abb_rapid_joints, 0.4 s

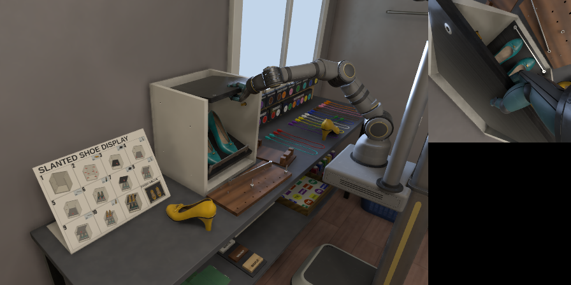R joints -16 39 56 69 -89 69 -105, 559 351 415, 99 6 10, 11 -7 -99, 6, tips 13 30 104, 20 49 105, 5 49 106. Torso joints 572. Base. Camera -176 1289 773, 58 -68 -45, -75 -66 2
MoveAbsJ [-16.1,38.6,56.4,69.2,-89.1,68.9,-105.3], vmax, fine, tool0;
g_MoveTo 6.5;
Set_thumb [13.0,29.7,103.5];
Set_index [19.7,48.9,104.9];
Set_middle [5.3,48.5,105.6];
Set_torso [572.5];
Set_base [0.0,0.0,0.0];

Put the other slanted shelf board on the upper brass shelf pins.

MoveAbsJ [-17.0,40.1,50.2,76.1,-100.5,63.3,-92.3], vmax, fine, tool0;
g_MoveTo 0.0;
Set_thumb [18.2,73.6,69.6];
Set_index [14.8,23.3,90.2];
Set_middle [2.4,19.2,84.6];
